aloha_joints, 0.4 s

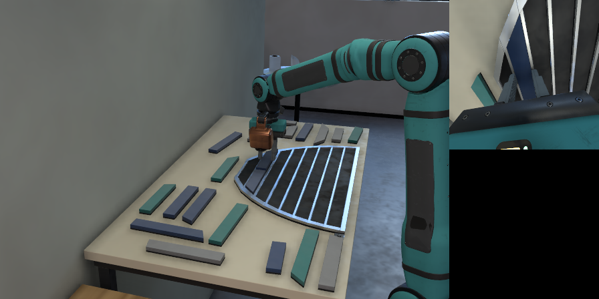R joints 29 4 109 0 68 -127, 596 -297 835, 0 1 -100, -99 -14 0, 32. Camera 70 1096 1449, 41 -84 -37, -90 -44 -1
[0.509, 0.071, 1.894, 0.007, 1.180, -2.225, 0.29]

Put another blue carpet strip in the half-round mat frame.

[0.509, 0.077, 1.901, 0.007, 1.167, -2.225, 0.00]
